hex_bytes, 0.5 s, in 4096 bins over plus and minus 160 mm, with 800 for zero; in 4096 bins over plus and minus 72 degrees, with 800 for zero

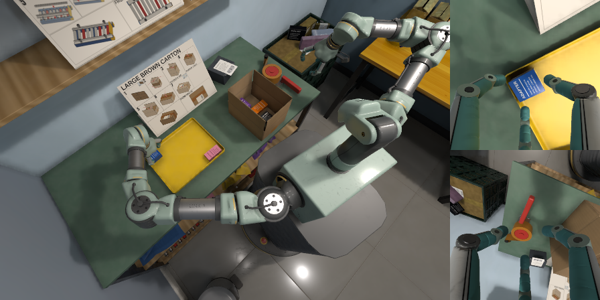R 356 732 743, -19 94 29, -84 0 -54, 65, tips 0 -40 147, 35 20 147, -35 20 146. L -395 894 390, -17 97 17, 71 0 71, 72, tips 0 44 147, 38 -22 147, -38 -22 147. Base. Camera 1782, -4 91 40, 100 5 0

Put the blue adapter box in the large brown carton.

8008008008008008008AF8008008008008008008008008007BC7FE91C8008008007E4800800800800800800800800800800800800
